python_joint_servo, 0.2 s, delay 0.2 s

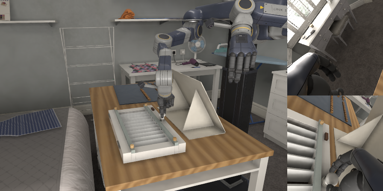R joints -24 77 -110 31 -78 106 2, 446 33 81, 0 0 -100, -61 -79 0, 22, tips 15 28 124, 24 64 125, 6 64 125, -10 40 63, -21 39 57. L joints 85 97 -74 122 67 -94 80, 398 380 326, 0 0 -100, -70 -71 0, 21, tips 14 -29 124, 24 -65 126, 6 -65 125, -10 -40 66, -21 -39 60. Torso joints 638. Base. Camera 966 837 490, -44 -84 -31, -88 47 -2
right.servo_j([-0.416, 1.349, -1.917, 0.535, -1.361, 1.852, 0.039])
right.gripper.move(0.022)
right.move_thumb(0.015, 0.028, 0.124)
right.move_index(0.024, 0.064, 0.125)
right.move_middle(0.006, 0.064, 0.125)
right.move_ring(-0.010, 0.040, 0.063)
right.move_little(-0.021, 0.039, 0.057)
left.servo_j([1.484, 1.694, -1.294, 2.127, 1.178, -1.643, 1.391])
left.gripper.move(0.021)
left.move_thumb(0.014, -0.029, 0.124)
left.move_index(0.024, -0.065, 0.126)
left.move_middle(0.006, -0.065, 0.125)
left.move_ring(-0.010, -0.040, 0.066)
left.move_little(-0.021, -0.039, 0.060)
torso.move(0.638)
base.move(0.000, 0.000, 0.000)

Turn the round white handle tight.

right.servo_j([-0.251, 1.303, -1.746, 0.505, -1.154, 1.765, 0.659])
right.gripper.move(0.007)
right.move_thumb(0.017, 0.042, 0.120)
right.move_index(0.023, 0.058, 0.123)
right.move_middle(0.006, 0.057, 0.122)
right.move_ring(-0.010, 0.040, 0.060)
right.move_little(-0.020, 0.040, 0.054)
left.servo_j([1.483, 1.695, -1.293, 2.128, 1.179, -1.645, 1.393])
left.gripper.move(0.022)
left.move_thumb(0.015, -0.029, 0.124)
